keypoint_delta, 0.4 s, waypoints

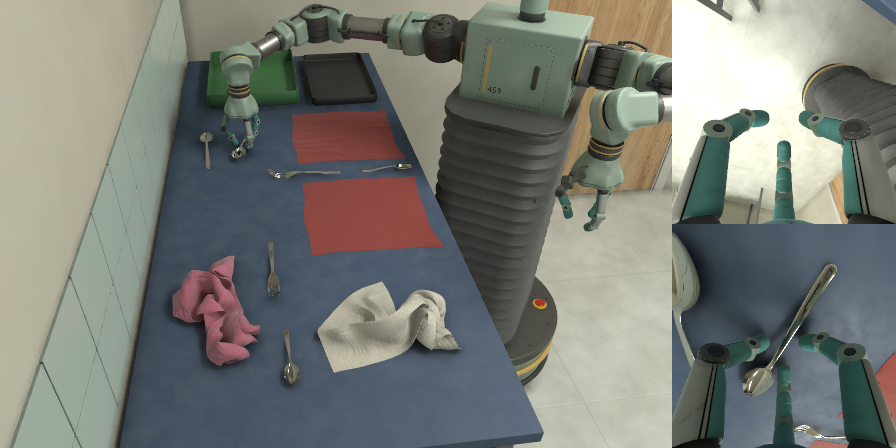R -266 857 1522, 0 100 0, 100 0 -7, 39, tips 0 -28 146, 24 14 146, -24 14 146. L 509 725 978, 0 100 0, -89 0 47, 40, tips 0 28 146, 24 -14 147, -24 -14 147. Base. Camera 874, 0 61 80, 100 0 0

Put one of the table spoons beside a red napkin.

R500501500509499500492499501t500505500i496498500m504498500 L500500500496500502504500498t500501500i500500500m500500500 B500500500
